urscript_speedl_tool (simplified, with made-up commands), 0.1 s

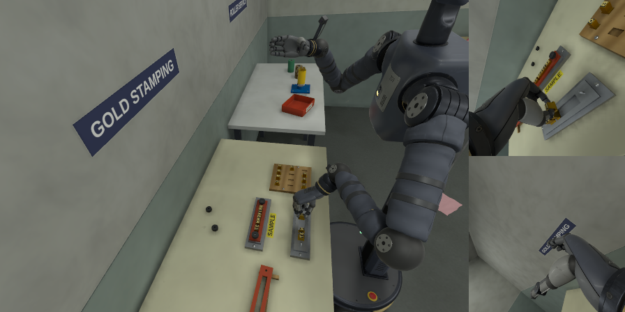R 169 269 887, -27 -17 -95, -93 -20 30, 96, tips 15 -12 123, 21 106 124, 4 106 125, -13 107 122, -28 104 102. L 191 797 565, -8 94 -33, 97 0 -25, 3, tips 15 -35 124, 15 -61 125, 7 -45 63, -10 -43 56, -22 -42 51. Base. Camera 1726, -6 65 76, 100 9 0

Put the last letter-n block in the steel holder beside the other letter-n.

right: speedl(in_tool([0.000, 0.000, 0.000, 0.00, 0.00, 0.00]), a=5)
right: rq_move(0)
right: set_thumb([0.000, 0.000, 0.000])
right: set_index([0.000, 0.000, 0.000])
right: set_middle([0.000, 0.000, 0.000])
right: set_ring([0.000, 0.000, 0.000])
right: set_little([0.000, 0.000, 0.000])
left: speedl(in_tool([-0.038, 0.016, 0.047, 0.00, 0.00, 0.00]), a=5)
left: rq_move(255)
left: set_thumb([0.000, 0.000, 0.000])
left: set_index([0.000, 0.000, 0.000])
left: set_middle([0.000, 0.000, 0.000])
left: set_ring([0.000, 0.000, 0.000])
left: set_little([0.000, 0.000, 0.000])
set_base([0.000, 0.000, 0.00])
